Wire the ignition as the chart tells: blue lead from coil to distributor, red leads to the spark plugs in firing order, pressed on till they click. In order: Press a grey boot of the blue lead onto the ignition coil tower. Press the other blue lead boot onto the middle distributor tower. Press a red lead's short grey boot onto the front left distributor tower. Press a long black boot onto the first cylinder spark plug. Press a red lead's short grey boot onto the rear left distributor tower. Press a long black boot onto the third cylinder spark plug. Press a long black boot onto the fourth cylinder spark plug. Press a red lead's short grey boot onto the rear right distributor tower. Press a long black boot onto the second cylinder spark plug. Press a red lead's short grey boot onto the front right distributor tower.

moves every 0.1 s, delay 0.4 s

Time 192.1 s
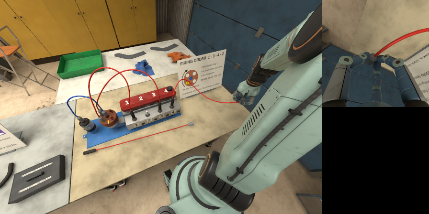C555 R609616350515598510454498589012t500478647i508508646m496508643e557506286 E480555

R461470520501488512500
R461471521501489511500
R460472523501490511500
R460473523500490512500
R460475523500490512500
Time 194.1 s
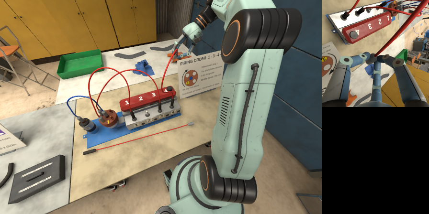C555 R512574395437576484428451549012t500478647i508508646m496508643e545524318 E480555

R453525502490497507500
R455526499490497505500
R455528496489498505500
R455530494489498504500
R456529491490497503500
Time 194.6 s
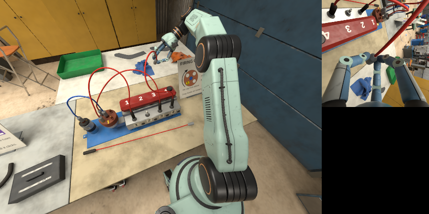C555 R484585398430562466431451553012t500478647i508508646m496508643e536543332 E480555

R457528487490497502500
R458528483490498501500
R459527480491497500500
R460525476492496498500
R462523472492497496500
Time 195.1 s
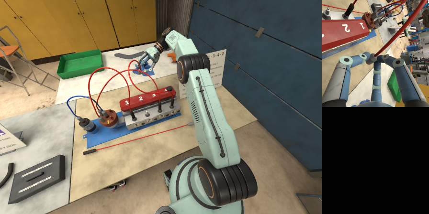C555 R460601393429550450430458558012t500478647i508508646m496508643e523561339 E480555

R464519467492496494500
R466515463493495492500
R469511459494494491500
R474506456494494490500
R481503458495494489500
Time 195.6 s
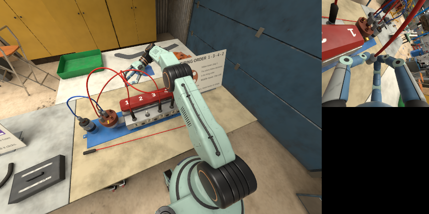C555 R438614378435544438424472559012t500478647i508508646m496508643e510569337 E480555

R486501462496495490500
R491500469497496492500
R494500476498496494500
R497500487498498496500
R499499495499499498500
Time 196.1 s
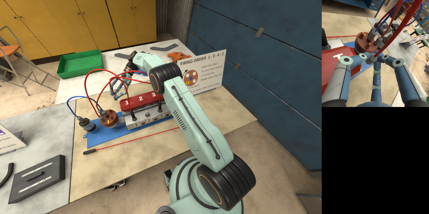C555 R425618355451547427415493553012t500478647i508508646m496508643e499562329 E480555

hold
hold
hold
hold
hold
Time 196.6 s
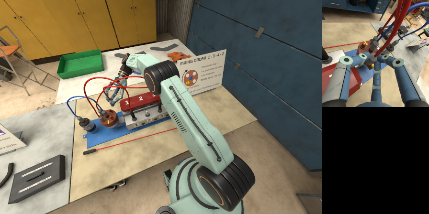C555 R424618348457549424413500550012t500478647i508508646m496508643e497559327 E480555

hold
hold
hold
hold
hold
